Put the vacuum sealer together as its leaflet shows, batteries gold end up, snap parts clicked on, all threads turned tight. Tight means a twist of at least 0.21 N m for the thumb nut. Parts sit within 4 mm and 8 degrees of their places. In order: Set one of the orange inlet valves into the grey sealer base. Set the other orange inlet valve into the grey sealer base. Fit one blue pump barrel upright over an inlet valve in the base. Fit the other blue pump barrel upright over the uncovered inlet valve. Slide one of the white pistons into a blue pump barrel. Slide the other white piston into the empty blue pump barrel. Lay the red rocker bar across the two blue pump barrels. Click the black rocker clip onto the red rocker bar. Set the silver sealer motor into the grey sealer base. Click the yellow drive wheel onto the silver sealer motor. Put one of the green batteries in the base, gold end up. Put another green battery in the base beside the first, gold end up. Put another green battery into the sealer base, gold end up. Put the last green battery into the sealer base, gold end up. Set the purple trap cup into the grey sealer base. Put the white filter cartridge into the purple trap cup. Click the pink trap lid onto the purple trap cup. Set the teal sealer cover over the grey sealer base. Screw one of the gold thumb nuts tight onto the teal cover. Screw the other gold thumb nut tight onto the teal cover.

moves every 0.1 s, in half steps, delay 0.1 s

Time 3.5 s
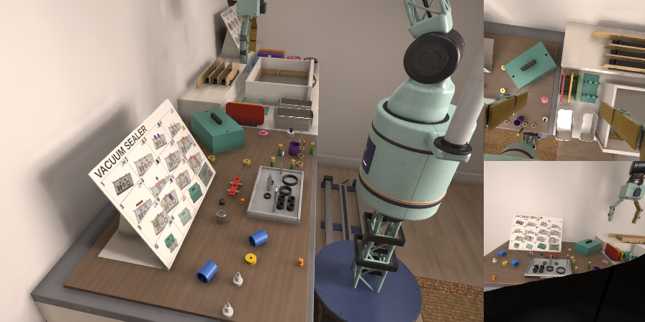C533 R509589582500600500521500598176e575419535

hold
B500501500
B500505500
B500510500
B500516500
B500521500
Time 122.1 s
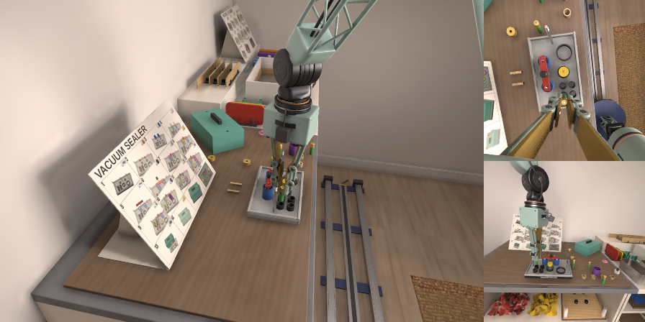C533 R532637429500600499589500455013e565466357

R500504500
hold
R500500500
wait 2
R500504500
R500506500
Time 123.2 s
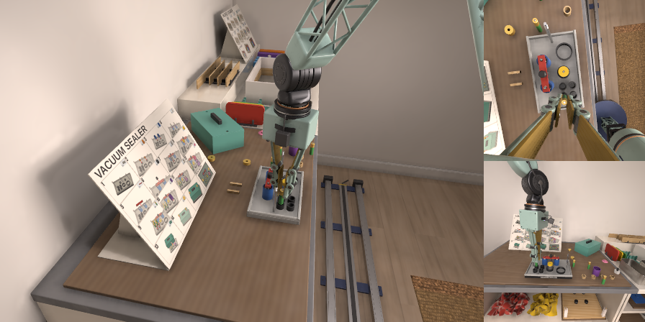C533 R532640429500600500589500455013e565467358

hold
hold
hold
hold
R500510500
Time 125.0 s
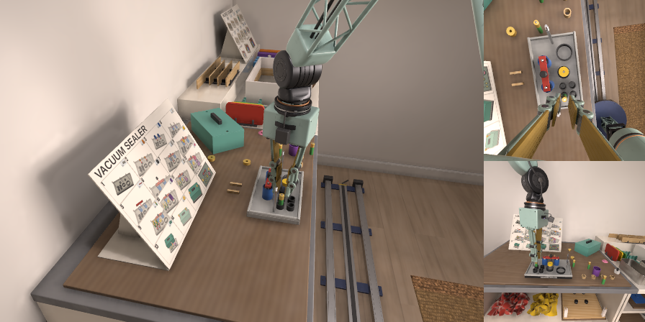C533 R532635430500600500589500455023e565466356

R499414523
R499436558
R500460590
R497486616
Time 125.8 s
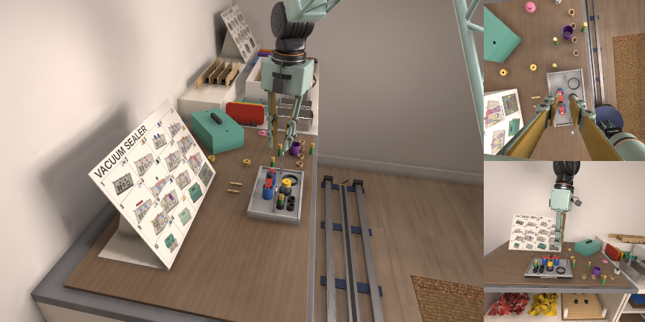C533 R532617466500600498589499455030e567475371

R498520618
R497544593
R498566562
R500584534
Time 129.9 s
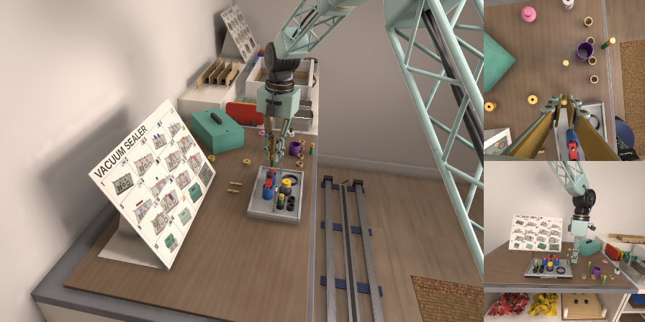C533 R531644486500600500589500455013e562494392

R501394498500500500497
R500388492500500500497
R500400471498500499497
R501420446498500499506
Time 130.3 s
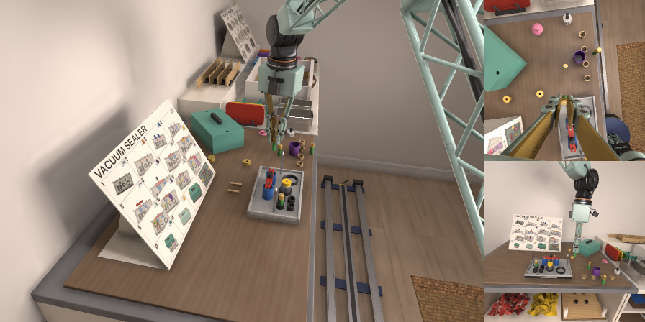C533 R531625486500600501589500455013e564487386

R504454416
R507476392
R507494379
R506498375
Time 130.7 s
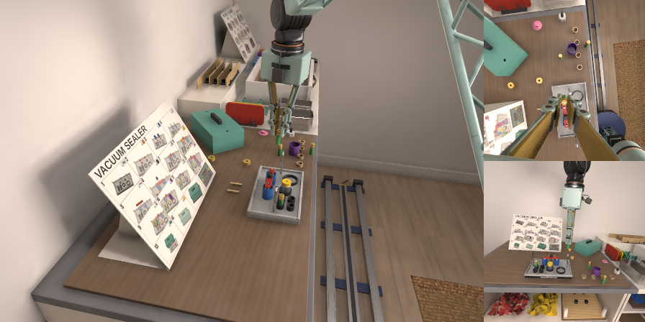C533 R532614470500600502589501455013e567474370

R505506378
R507518387
R505542414
R503566442
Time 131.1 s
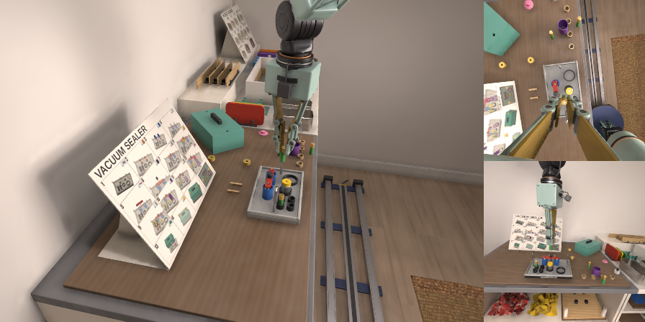C533 R534616442500600502589501455013e570462352

R500584473
R500588492
R500568500
R500542500
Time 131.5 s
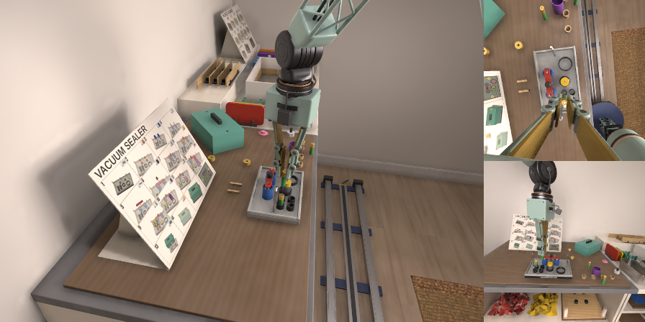C533 R534633437501600499589499455013e566468360

R501520498
R501514498
R500508500
R500504500
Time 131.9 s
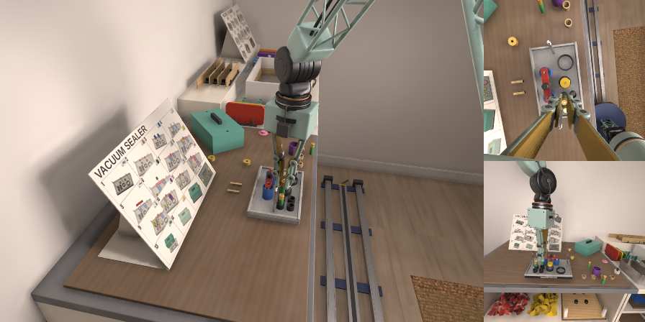C533 R534638437500600500589500455013e566469361

hold
hold
R500500500
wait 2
R500502500
R500506500
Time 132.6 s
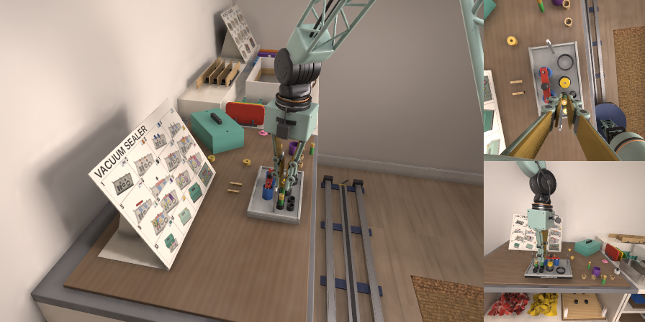C533 R534638437500600500589500455013e566469362

R500508500
R500508500
R500508500
R500510500
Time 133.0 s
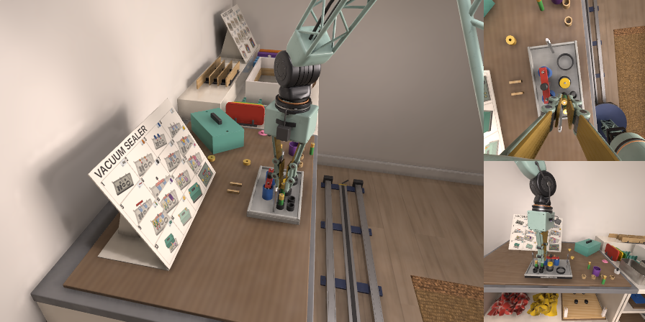C533 R534640437500600500589500455013e565470363

hold
R500502500
hold
hold
R500510500
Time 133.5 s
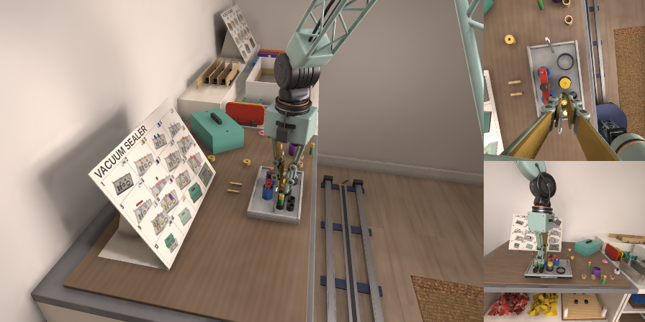C533 R534641437500600500589500455013e565470363

R500520500
R500518500
R500508500500500500510
hold
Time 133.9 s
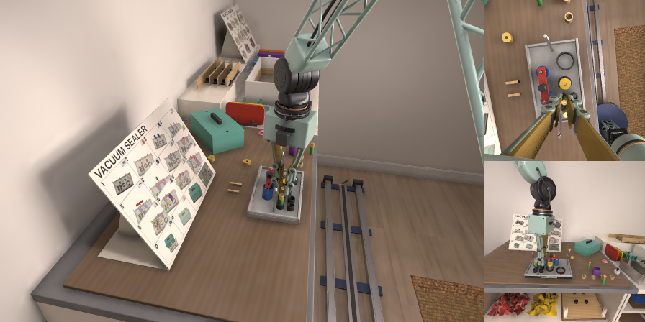C533 R534644437500600500589500455013e564471365

hold
hold
hold
hold
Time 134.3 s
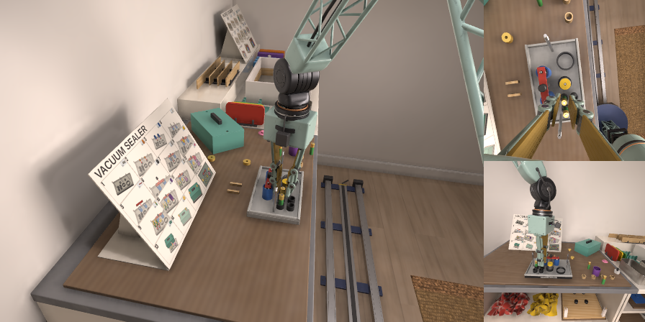C533 R534644437500600500589500455023e564471365

hold
hold
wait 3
R500488500
R500472500
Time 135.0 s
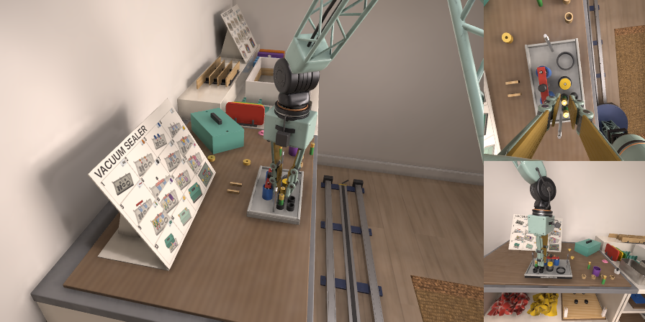C533 R534644437500600500589500455023e564471365

R500444500
R499424502500502500507
R500416513500508500500
R502426528500516500500
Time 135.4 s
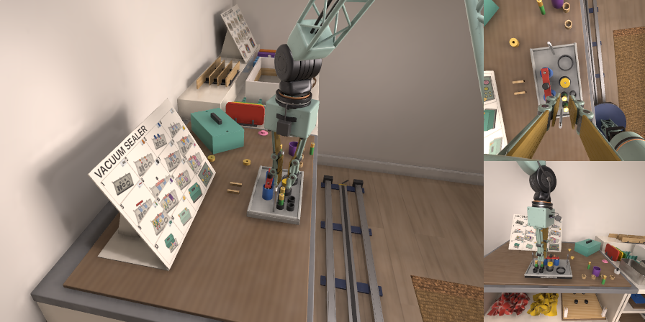C533 R534631438500600500589500454024e568465357

R504450562498524499500
R509470590498532499500
R509490616498538499500
R511498622500544500500
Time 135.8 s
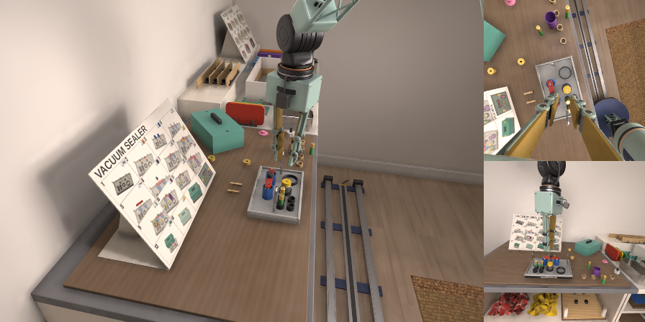C533 R535621451500600499578500438030e569469364

R512502627502548501500
R512506627502550501500
R510504626504550499500
R510506626504550499500
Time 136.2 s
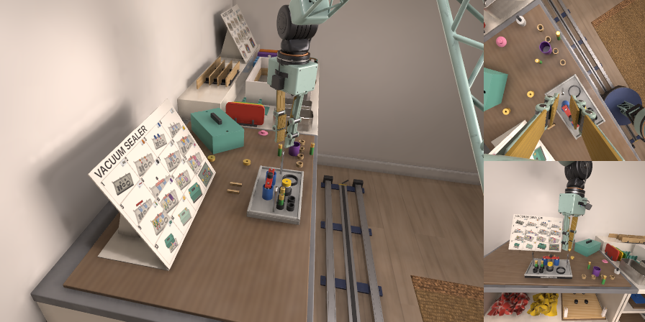C533 R537620477500600498553498415030e568482382

R511508624504548499500
R512514620504544499500
R509532601504536499500
R507550573506530500500
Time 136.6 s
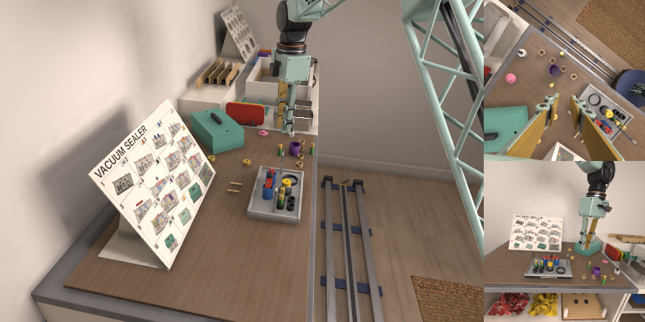C533 R539622502500600497523497403030e568498399

R504572541506524500500
R504578516506518500500
R501566504504512499500
R500544500
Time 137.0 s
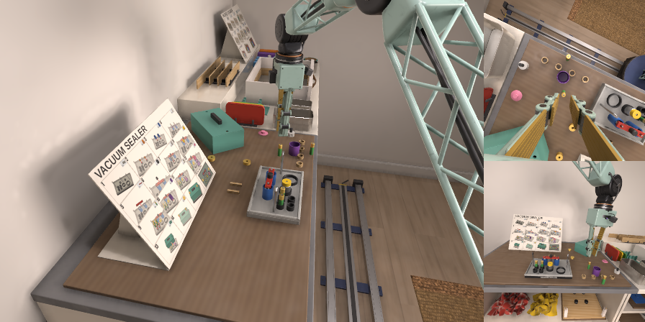C533 R540633509500600498508498400030e567505404

R500524500
R500514500
R500508500502500501500
R500504500
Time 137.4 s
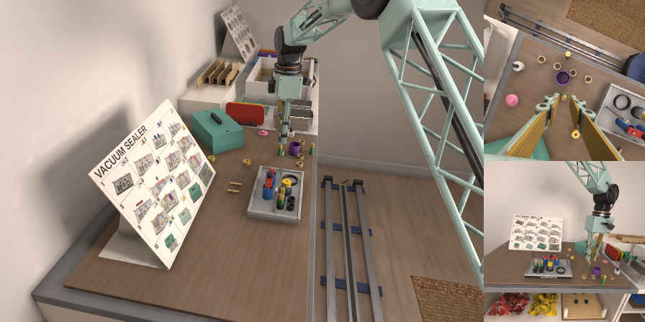C533 R540640509500600499506499400030e567507405

hold
hold
hold
R500514500
R502526501
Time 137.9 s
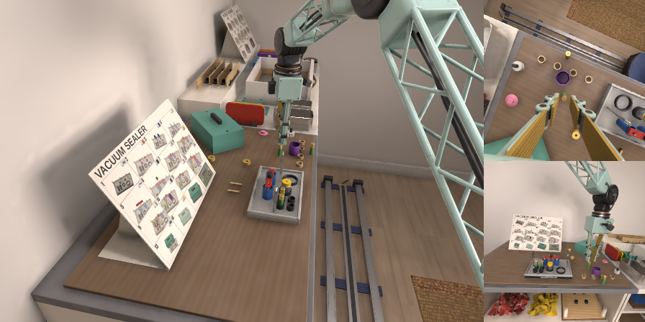C533 R540641509500600500506500400030e567507406

R502534501
R500530500
R500522500
R500512500
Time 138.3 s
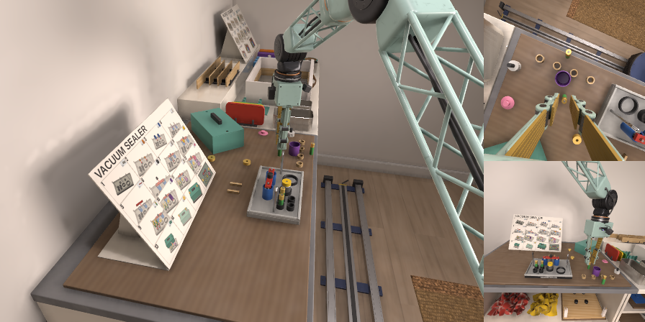C533 R540647509500600500506500400030e566510407

hold
R500500500500500500480
hold
hold
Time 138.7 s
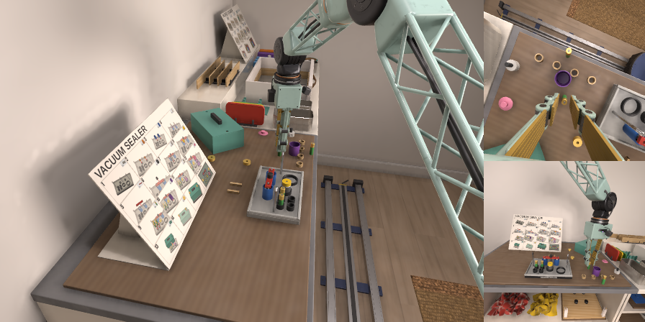C533 R540648509500600500506500400030e566510408

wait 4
R500500500500500500497
R500500500500500500497
R500500500500500500497
R500500500500500500506
hold
hold
R500486500
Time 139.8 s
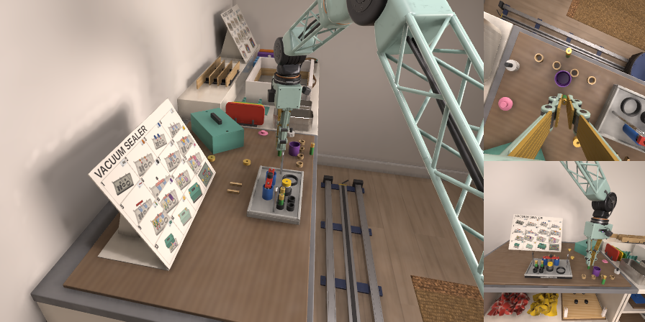C533 R540648509500600500506500400013e566510408

R500468500
R501436498
R501414498
R499390496
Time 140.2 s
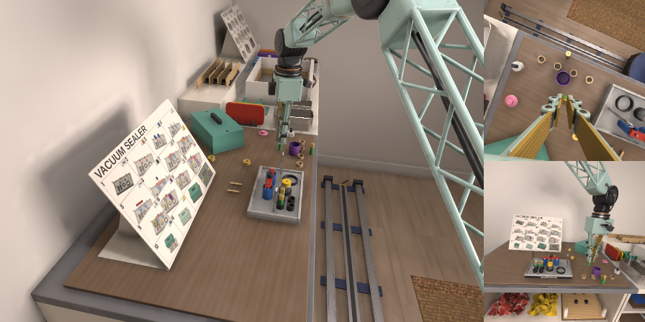C533 R540636509500600500506500400013e567505404

R499382489
R498400464
R501426435
R499460406
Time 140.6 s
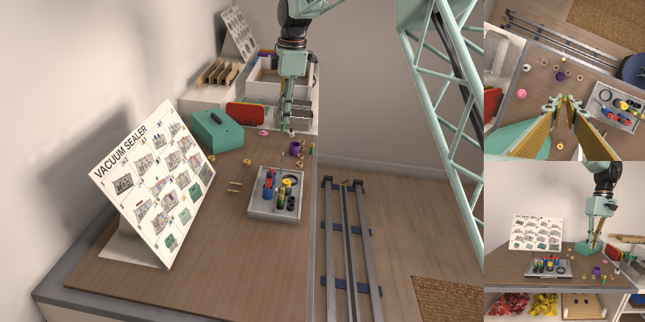C533 R540616502500600501506501400013e569493393

R500482383
R499496372
R498498368
R499498370
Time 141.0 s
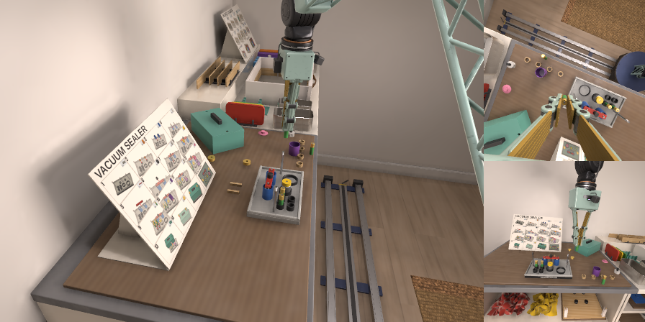C533 R540614477500600502506502400013e571476374

R499498370
R499498370
R499500370
R499506372
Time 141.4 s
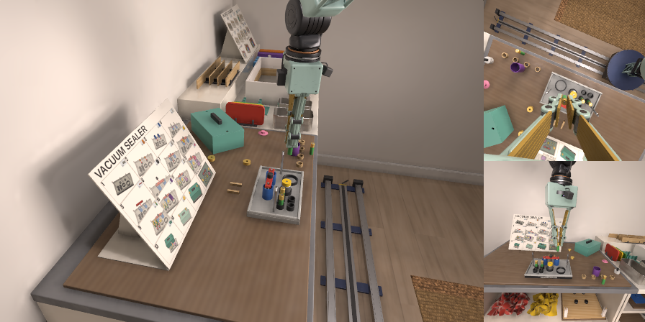C533 R540614450500600502506502400013e573464355

R499514379
R500536404
R499560433
R500584466
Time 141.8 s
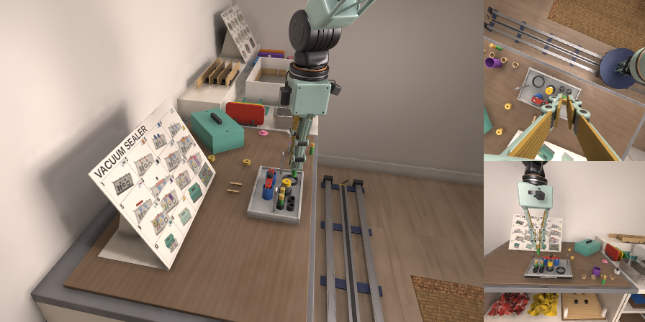C533 R540621429500600502506502400013e573459345

R499590489
R500574500
R500546500
R501522498
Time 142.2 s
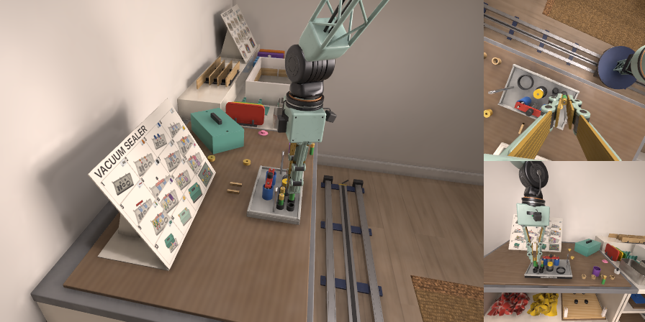C533 R540636428500600499506499400013e569464355

R500514500
R500508500
R499506502
R500502500
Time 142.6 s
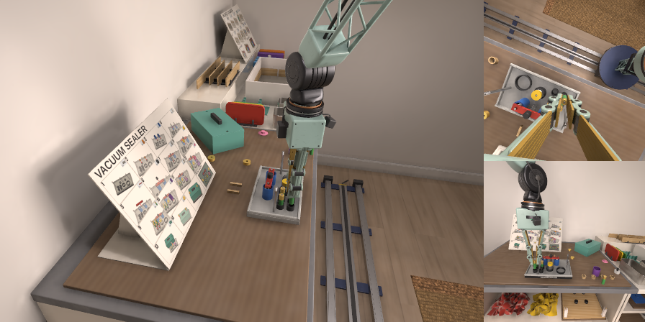C533 R540638428500600500506500400013e569465356

hold
hold
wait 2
R500504500
R500506500
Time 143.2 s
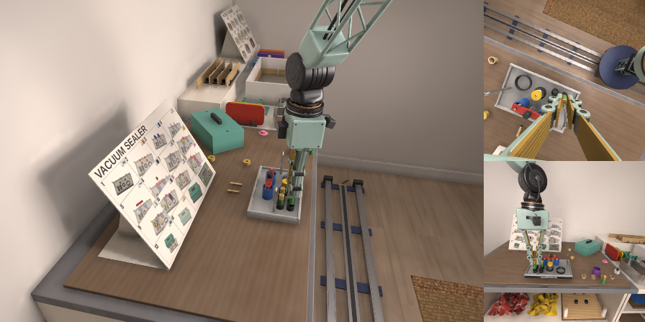C533 R540638428500600500506500400013e569465356

R500508500
R500506500
R500508500
R500508500
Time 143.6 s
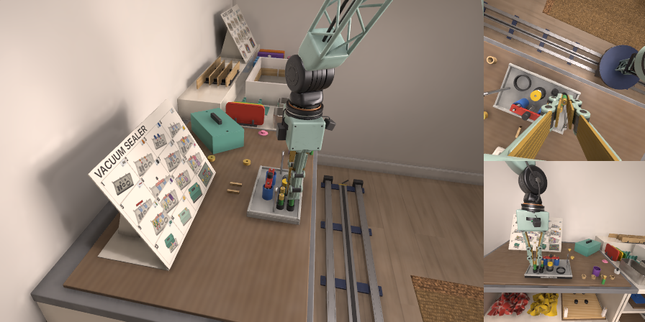C533 R540640428500600500506500400013e568465357

R500506500
hold
hold
hold
R500510500
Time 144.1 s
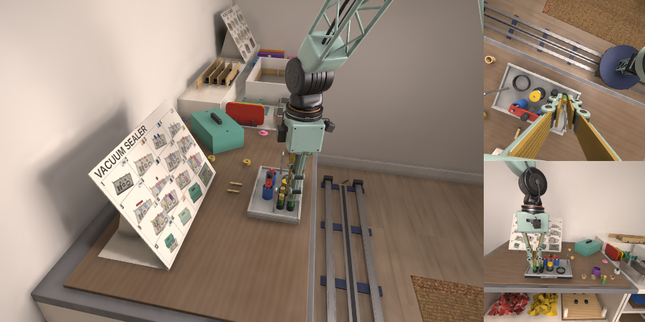C533 R540641428500600500506500400013e568466357

R500520500
R500518500
R501508498500500500510
hold
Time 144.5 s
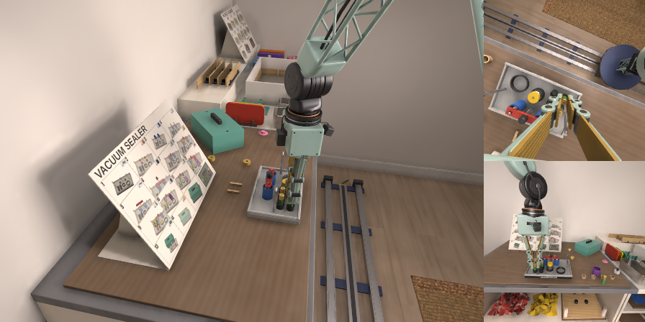C533 R540643428500600500506500400014e567467359

hold
hold
hold
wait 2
R500486500
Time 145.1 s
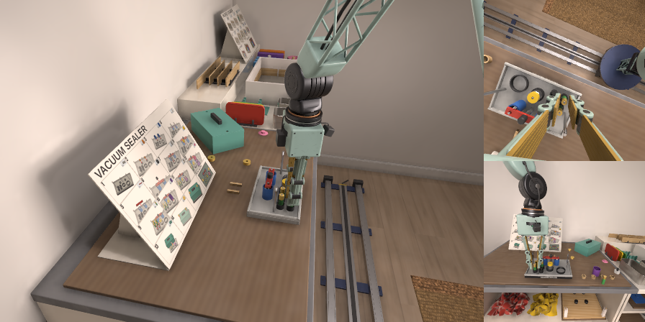C533 R540644427500600500506500400023e567467359

R500470500
R500452500
R502446507500500500507
R510454530500502500500
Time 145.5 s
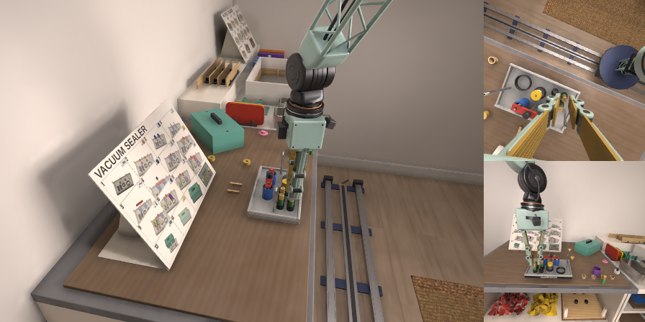C533 R540637428500600500506500400023e569465355

R520468558500504500500
R534486589498506499500
R542496611500508500500
R546502624500510500500
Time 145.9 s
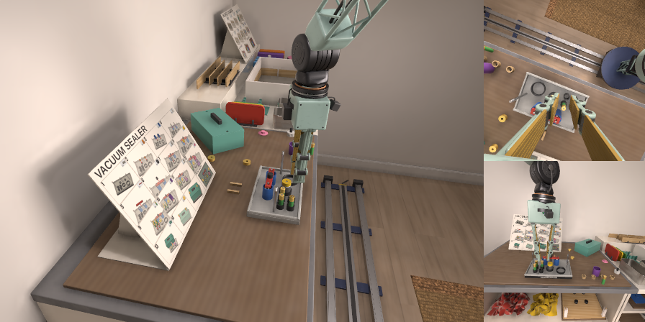C533 R546630444500600499502499400030e573467361

R546502624502512499500
R546502626502512499500
R546504624504512499500
R548504625504512499500
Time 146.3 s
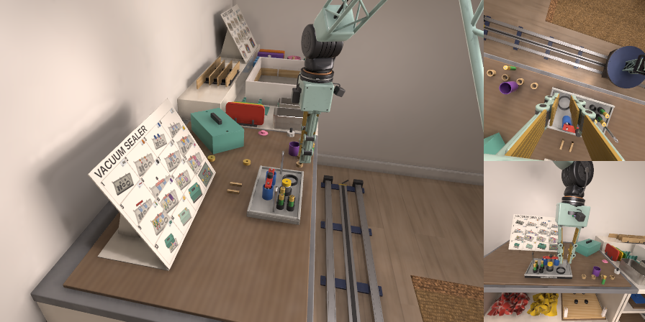C533 R555630470499600498493498400030e577478378

R546502624505514497500
R546502626505512497500
R546504624504512499500
R544508618506510500500
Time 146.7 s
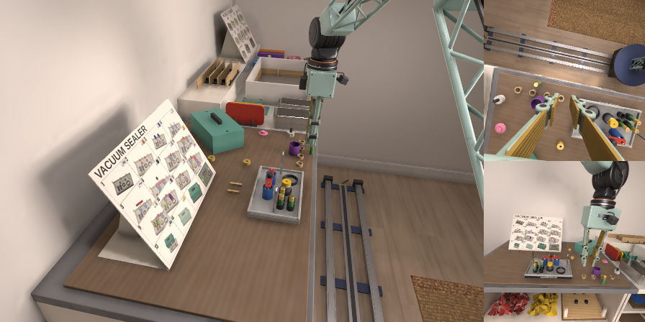C533 R565630496500600497484497401030e581491395

R539516606506508500500
R526528573
R515538542505504497500
R504540516
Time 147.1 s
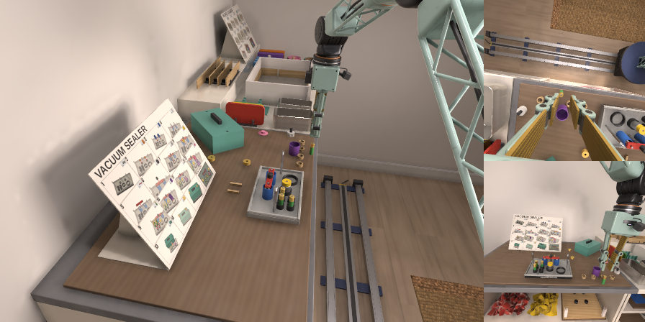C533 R571634511499600498481497402030e584502405

R500536506
R500526500
R498514499
hold
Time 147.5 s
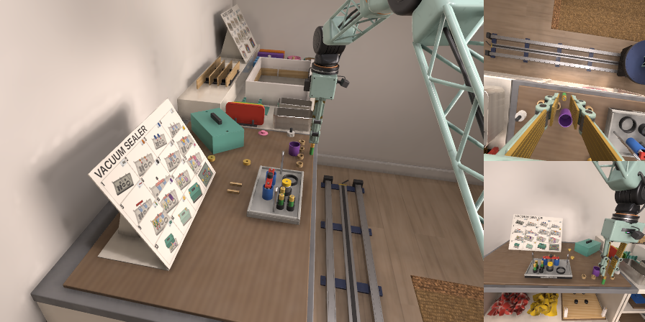C533 R571641513500600499480499402030e584505407

R500500500502500501500
hold
hold
R500502500
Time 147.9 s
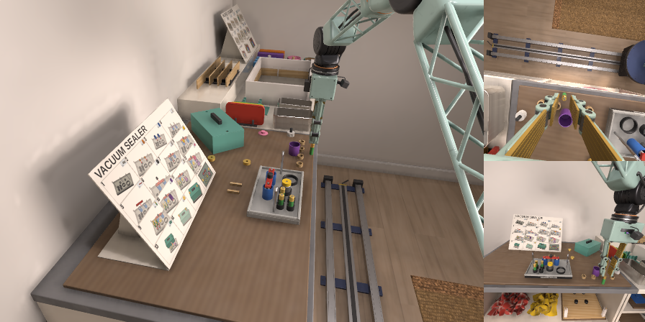C533 R571640513500600500480500402030e584505407

hold
R500502500
R500514500
R500526500
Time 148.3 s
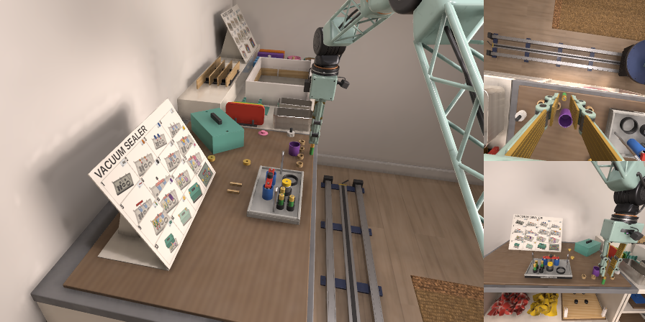C533 R571641513500600500480500402030e584505407

R500534500
R500530500
R500518500
R500510500
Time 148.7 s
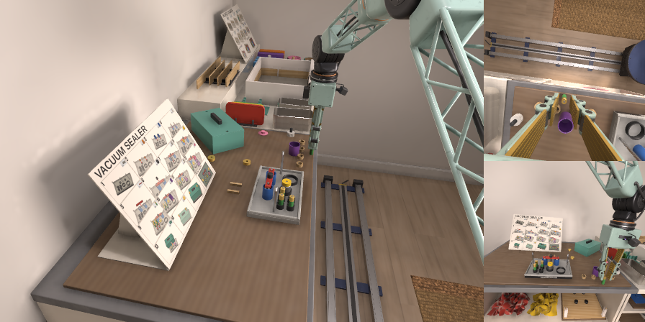C533 R571648513500600500480500402030e584508409

hold
R500502500500500500480
hold
hold
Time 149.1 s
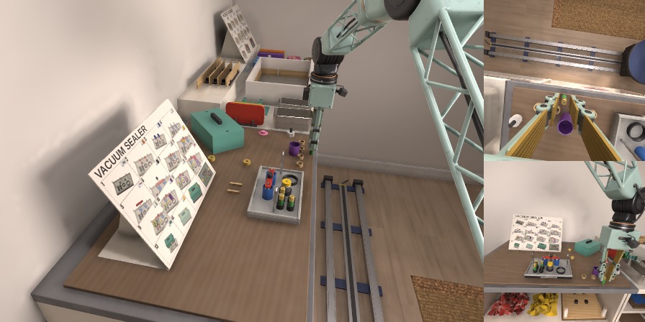C533 R571648512500600500480500402016e584508409

hold
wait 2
R499486502500500500497
R499470502500500500497
R500442500500500500497
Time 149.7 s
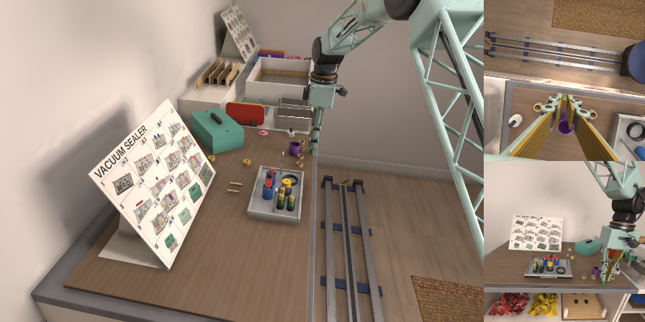C533 R571646513500600500480500402013e584507408

R499422496500500500506
R495416482
R486432462
R473456431
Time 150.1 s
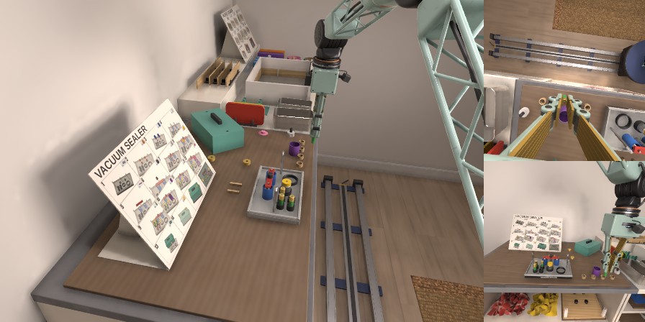C533 R570631510500600501480501402013e584498401

R462476405
R456490389
R453496384
R454498382
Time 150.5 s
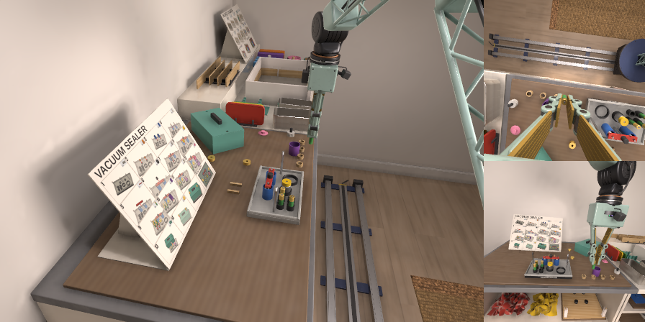C533 R562627491500600502480502402013e580483385

R454498382
R456500382
R454500382
R454500382
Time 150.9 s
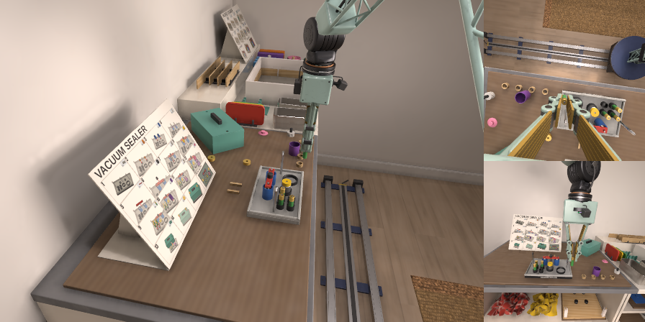C533 R553627466500600502480502402013e576472369

R455500384
R457506391
R462514403
R474526434
